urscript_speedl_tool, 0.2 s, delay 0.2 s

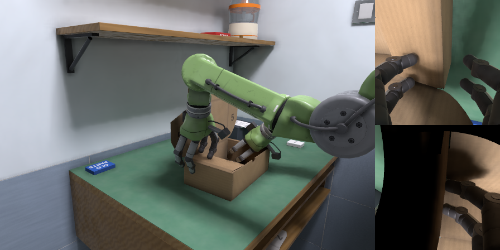R 181 333 876, -48 69 54, -63 16 -76, 5, tips 18 -5 144, 18 16 143, -18 12 144, -18 -8 146. L 30 276 681, 0 94 33, -66 25 -71, 58, tips 18 40 147, 18 -34 146, -18 -40 147, -18 41 147. Base. Camera 366, 0 26 97, 100 -1 0

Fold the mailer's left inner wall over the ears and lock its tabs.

speedl(in_tool([0.000, 0.000, 0.000, 0.00, 0.00, 0.00]), a=5) # right
rq_move(255) # right
set_thumb([0.000, 0.000, 0.000]) # right
set_index([0.000, 0.000, 0.000]) # right
set_middle([0.000, 0.000, 0.000]) # right
set_ring([0.000, 0.000, 0.000]) # right
speedl(in_tool([0.003, -0.010, 0.009, 0.00, -0.02, 0.01]), a=5) # left
rq_move(105) # left
set_thumb([0.000, 0.000, 0.000]) # left
set_index([0.000, 0.000, 0.000]) # left
set_middle([0.000, 0.000, 0.000]) # left
set_ring([0.000, 0.000, 0.000]) # left
set_base([0.000, 0.000, 0.00])
